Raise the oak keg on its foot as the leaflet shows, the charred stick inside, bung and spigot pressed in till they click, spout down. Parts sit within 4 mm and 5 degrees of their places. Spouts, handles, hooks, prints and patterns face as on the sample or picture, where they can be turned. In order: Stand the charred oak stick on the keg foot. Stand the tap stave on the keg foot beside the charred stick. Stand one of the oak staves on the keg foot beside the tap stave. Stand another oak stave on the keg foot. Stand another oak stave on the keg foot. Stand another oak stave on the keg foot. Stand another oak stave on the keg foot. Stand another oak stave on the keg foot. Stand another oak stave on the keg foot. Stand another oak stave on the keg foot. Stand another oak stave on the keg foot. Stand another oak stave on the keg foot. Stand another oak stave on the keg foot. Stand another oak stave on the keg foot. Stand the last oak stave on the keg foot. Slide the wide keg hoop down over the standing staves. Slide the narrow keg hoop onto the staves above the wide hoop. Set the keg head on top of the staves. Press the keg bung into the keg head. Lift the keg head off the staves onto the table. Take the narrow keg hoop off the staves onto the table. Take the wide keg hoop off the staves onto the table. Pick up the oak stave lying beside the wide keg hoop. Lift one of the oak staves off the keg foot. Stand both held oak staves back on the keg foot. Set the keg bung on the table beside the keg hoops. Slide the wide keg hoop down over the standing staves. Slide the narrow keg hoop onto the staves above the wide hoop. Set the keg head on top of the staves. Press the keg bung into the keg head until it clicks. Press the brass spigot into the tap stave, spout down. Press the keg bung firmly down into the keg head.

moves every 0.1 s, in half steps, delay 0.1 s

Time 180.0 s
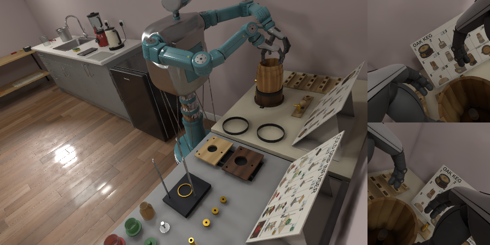C537 R594631527509598519590500457060t515509624i524584625m506584626e502604500 L608631551488598483419500558060t515491624i524416625m506416625e589586648

hold
hold
R492500493 L492498493
R481502485e485496474 L482496487
R465504470e472494453 L465496475
R452504457e458502443 L450496462
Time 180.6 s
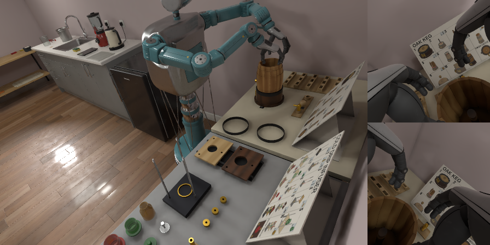C537 R591631525509598518590500457060t515509624i524584625m506584626e499604495 L606630550488598483419500558060t515491624i524416625m506416625e589586645

R439506445 L438498452
R432506440501500502500 L434498448
R429508437e436528447 L429502446e506494435
R429506437 L425502443
R429508437 L424502442
